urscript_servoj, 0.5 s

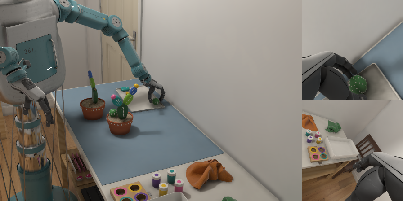R joints 33 51 -14 120 46 -93 31, 464 -326 360, 0 0 -100, 100 0 0, 96, tips 15 -12 123, 21 106 124, 4 106 125. L joints 50 63 -102 65 29 -37 117, 383 600 31, 0 0 -100, -50 -87 0, 50, tips 15 -14 124, 24 -79 125, 7 -79 125. Torso joints 464. Base. Camera 1351 -1068 976, -46 77 -44, 85 53 3
servoj([0.5774, 0.8824, -0.2515, 2.0880, 0.8028, -1.6297, 0.5461]) # right
rq_move(0) # right
set_thumb([0.015, -0.012, 0.123]) # right
set_index([0.021, 0.106, 0.124]) # right
set_middle([0.004, 0.106, 0.125]) # right
servoj([0.8647, 1.0936, -1.7810, 1.1322, 0.4974, -0.6403, 2.0406]) # left
rq_move(123) # left
set_thumb([0.015, -0.014, 0.124]) # left
set_index([0.024, -0.079, 0.125]) # left
set_middle([0.007, -0.079, 0.125]) # left
set_torso([0.464])
set_base([0.000, 0.000, 0.0000])

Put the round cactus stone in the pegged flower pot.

servoj([0.8611, 1.0898, -1.7796, 1.1273, 0.4943, -0.6388, 2.0441]) # left
rq_move(161) # left
set_thumb([0.015, -0.021, 0.124]) # left
set_index([0.024, -0.072, 0.125]) # left
set_middle([0.007, -0.072, 0.125]) # left
set_base([0.000, 0.000, 0.0002])
